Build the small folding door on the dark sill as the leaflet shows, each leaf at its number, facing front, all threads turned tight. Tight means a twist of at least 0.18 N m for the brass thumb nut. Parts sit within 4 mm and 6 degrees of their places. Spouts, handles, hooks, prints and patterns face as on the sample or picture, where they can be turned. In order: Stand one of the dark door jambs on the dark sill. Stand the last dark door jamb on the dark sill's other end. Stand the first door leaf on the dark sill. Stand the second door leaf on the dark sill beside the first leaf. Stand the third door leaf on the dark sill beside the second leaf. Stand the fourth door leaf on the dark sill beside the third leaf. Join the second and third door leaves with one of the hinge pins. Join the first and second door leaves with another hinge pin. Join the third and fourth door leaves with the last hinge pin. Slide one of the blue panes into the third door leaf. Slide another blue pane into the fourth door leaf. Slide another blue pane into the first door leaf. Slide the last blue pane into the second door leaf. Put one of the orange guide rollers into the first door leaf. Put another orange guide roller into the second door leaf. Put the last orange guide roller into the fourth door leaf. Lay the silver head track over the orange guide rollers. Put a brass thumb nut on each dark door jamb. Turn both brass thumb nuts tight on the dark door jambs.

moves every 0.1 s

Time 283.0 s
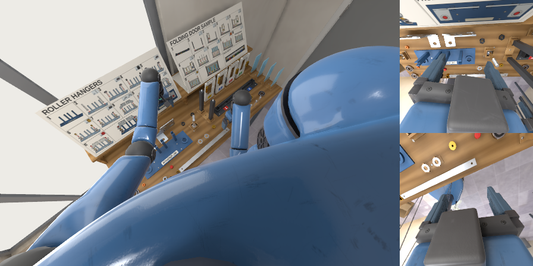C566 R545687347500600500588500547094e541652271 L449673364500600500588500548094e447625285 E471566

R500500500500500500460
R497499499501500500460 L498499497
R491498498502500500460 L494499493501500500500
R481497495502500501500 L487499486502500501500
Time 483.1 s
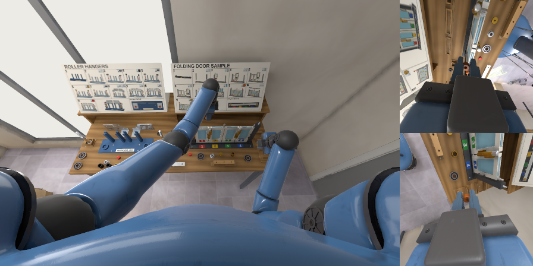C558 R578670337499592539499461592017e552654248 L513672383500600500501500400017e475618312 E500558

B492464500
B493467500
B493470500
B494473500
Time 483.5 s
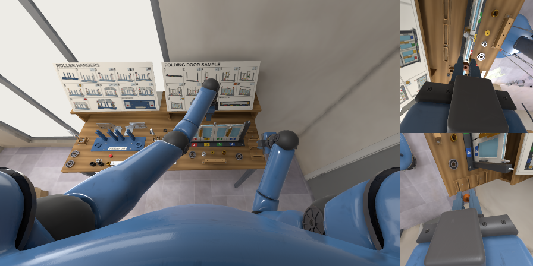C558 R578670337499592539499461592017e552654248 L513672383500600500501500400017e476618312 E500558

B495476500
B496480500
B496483500
B497486500
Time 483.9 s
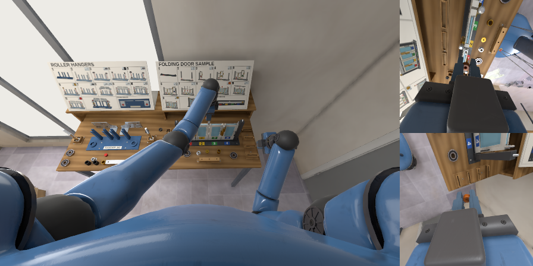C558 R578670337499592539499461592017e553654248 L513672383500600500501500400017e476618312 E500558

B498489500
B499494500
B499497500
hold
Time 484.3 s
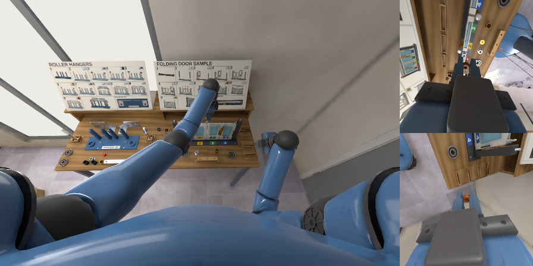C558 R578670337499592539499461592017e554654248 L513672383500600500501500400017e477618311 E500558

hold
hold
hold
hold
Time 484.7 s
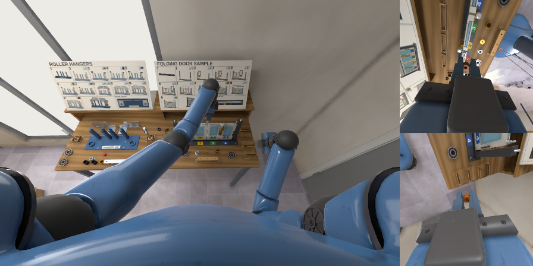C558 R579670337500592539499461592017e554654248 L513672383500600500501500400017e478618311 E500558

hold
hold
hold
hold
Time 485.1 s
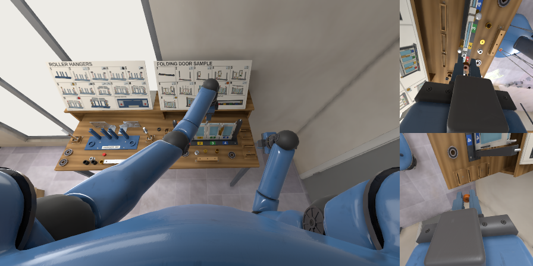C558 R578670337500592539499461592017e554654248 L513672383500600500501500400017e478618311 E500558

hold
hold
L499500500
hold
hold
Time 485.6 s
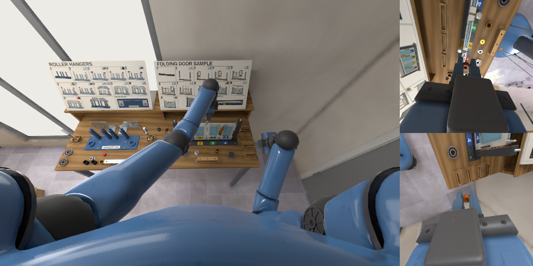C558 R578670337500592539499461592017e554654248 L513672383500600500501500400017e478618311 E500558

hold
L500503499
L500506499
L499511500
L499513502500501499500
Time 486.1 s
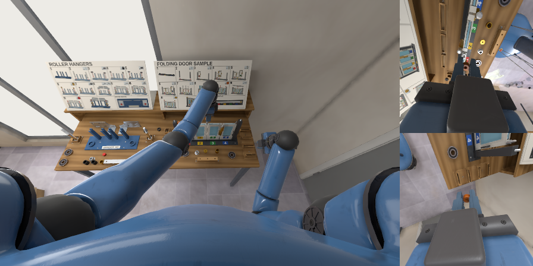C558 R578670337500592539499461592017e554654248 L513675383500600500501500400017e478618311 E500558

L498511503
L498507503
L499503501
L500501500
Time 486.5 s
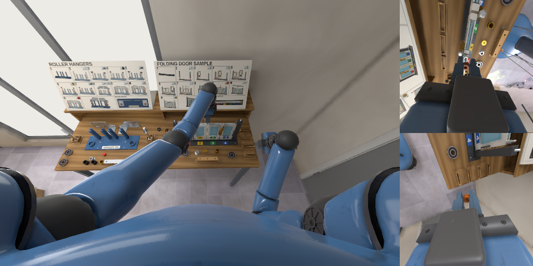C558 R579670337500592539499461592017e554654248 L512678384501600500500500400017e477617312 E500558

hold
hold
hold
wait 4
L500500500
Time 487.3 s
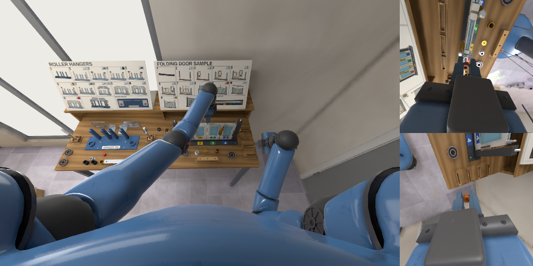C558 R578670337500592539499461592017e554654248 L512679384501600500500500400017e477617312 E500558

L501502500
L501504500
L501505500
L500505500
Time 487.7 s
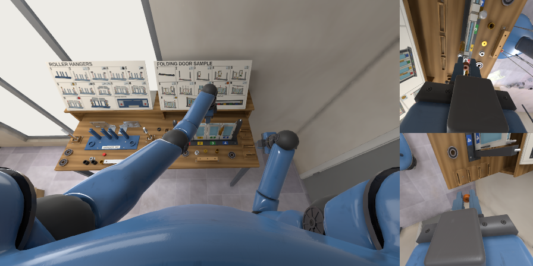C558 R578670337500592539499461592017e554654248 L512680384501600500500500400017e477617312 E500558

L500504500
L500505500
L500505500
L500505500
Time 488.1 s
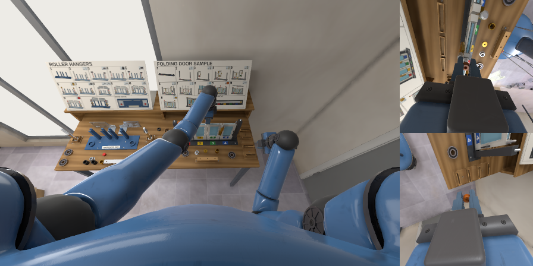C558 R578670337500592539499461592017e554654248 L513683384501600500500500400017e477616313 E500558

L499505500
L499505500
L500504500
L500503499
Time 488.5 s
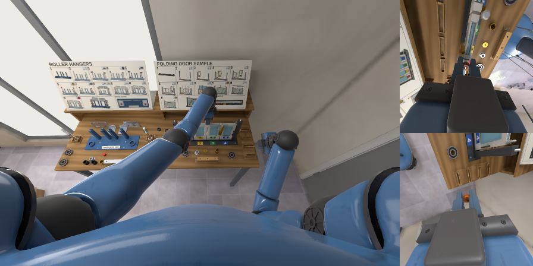C558 R578670337500592539499461592017e554654248 L513685384501600500500500400017e478616313 E500558

hold
hold
hold
L500500500500500501510
hold
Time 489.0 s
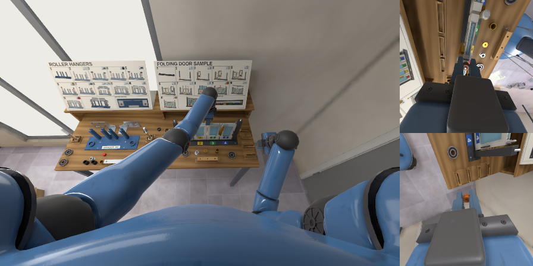C558 R578670337500592539499461592017e554654248 L513685384500600500500500400017e478616313 E500558

hold
hold
R499500502 L499497500
R497500506499500500500 L500492500
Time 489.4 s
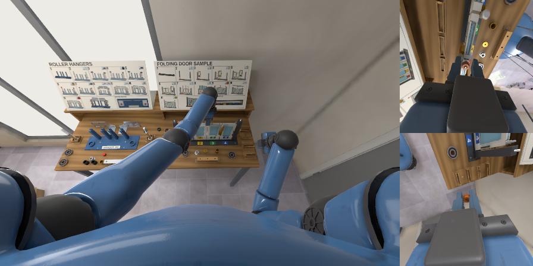C558 R578670338500592539499461592017e554654248 L512684384500600500500500400027e478616313 E500558

R493501512497500500500 L498487499
R489503520494500500500 L496485497
R485504529492500500500 L489487494501500499500
R482504536491501500500 L481491491503500499500
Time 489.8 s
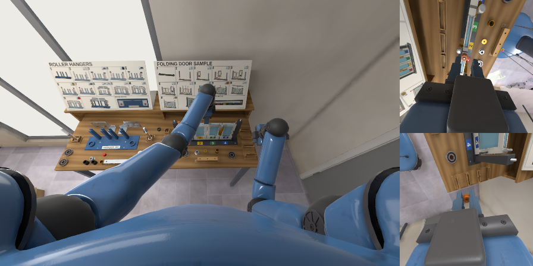C558 R573672348500595530499470595017e556653259 L509678382501600502500502400027e475620310 E500558

R480504540491501500500 L471496485504500500500
R479504541490500500500 L462497480504500501500
R479504540490500500500 L457496477505500501500
R479503540491500500500 L456496477505500500500
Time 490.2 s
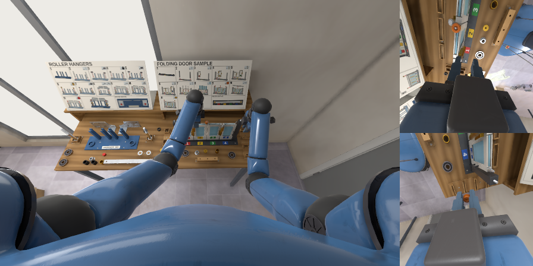C558 R564674366500599514499486599017e557647281 L493676374500600509500509400027e466635298 E500558

R480503539491500500500 L455497476505500500500
R482503536491501500500 L456497476505500500500
R485504530493501500500 L456496477505500501500
R489504522496500500500 L455496477505500501500
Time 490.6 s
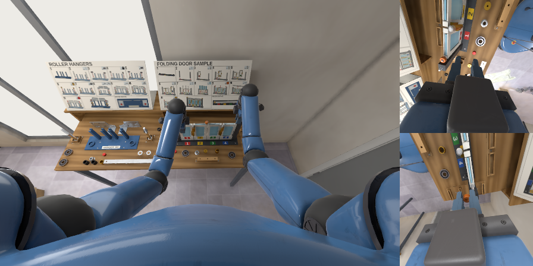C558 R557676380500600502500498600017e555635300 L476675365500599516500516401027e456645283 E500558

R495505514498500500500 L456496476505500501500
R500506508499500500500 L456496476505500501500
R501505504 L456496476505500500500
R501502501 L456496476505499500500
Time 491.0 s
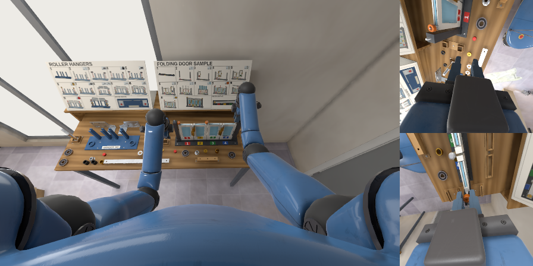C558 R556678384500600500500500600017e554631305 L454673354501597525500525403027e448651269 E500558

L457496477505499501500
L456496477505500501500
R500500500 L456496477505500501500
L456496477505500501500
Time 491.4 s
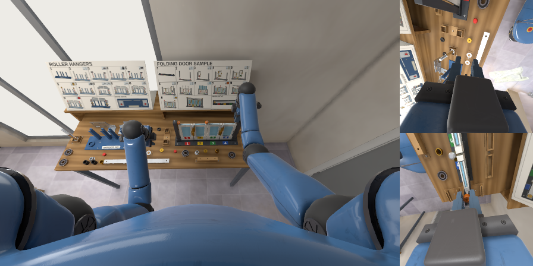C558 R556678384500600500500500600017e555632305 L434671344500594533500533406027e444654256 E500558

L460496479505500500500
L465496482505500500500
L474497486503500501500
L483498491502500501500
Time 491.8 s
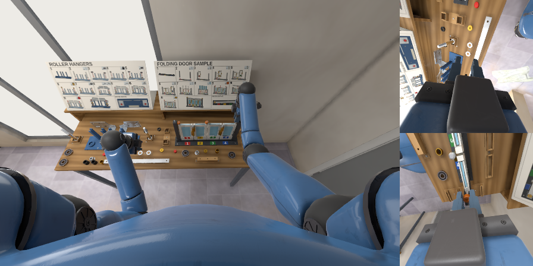C558 R556678384500600500500500600017e555632305 L420670337500592539500539408027e445654249 E500558

L491499496
hold
hold
L500500499
L500500499
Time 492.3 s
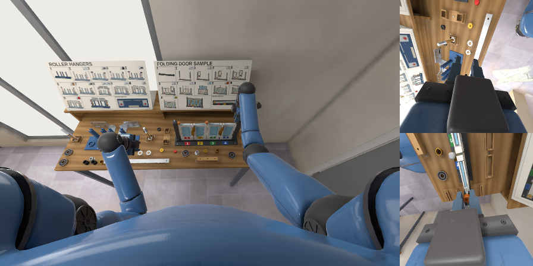C558 R556678384500600500500500600017e554632305 L419670336500592539500539408027e445654248 E500558

hold
hold
R499500500
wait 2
R500499500
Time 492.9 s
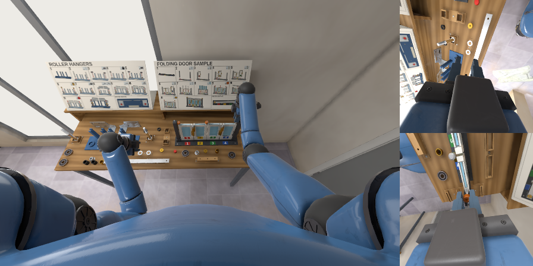C558 R556678384500600500500500600017e554632305 L419670336500592539500539408027e445654248 E500558

hold
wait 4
R501500500
R502502500
R502503500
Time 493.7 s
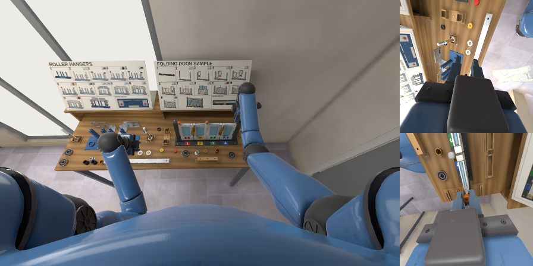C558 R557679384500600500500500600017e555632305 L419670336500592539500539408027e445654248 E500558

R501504500
R500505500
R500505500
R500504500
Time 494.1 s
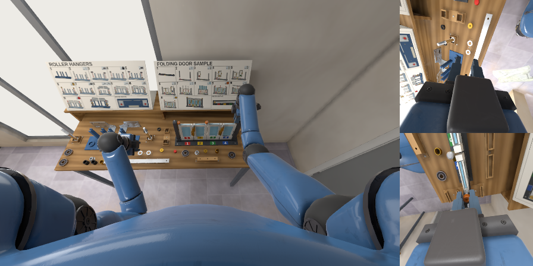C558 R557681385500600500500500600017e555632305 L419670336500592539500539408027e445654248 E500558

R500504499
R500505499
R500505500
R500504500
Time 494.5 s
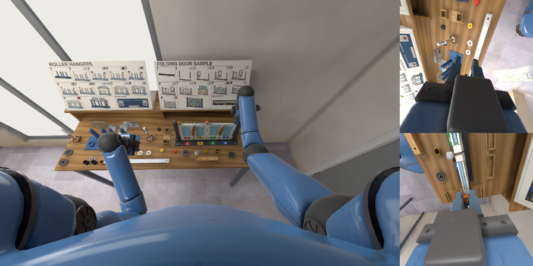C558 R557683384500600500500500600017e555632305 L419670336500592539500539408027e445654248 E500558

R500504500
R500504500
R500503500
R500502500
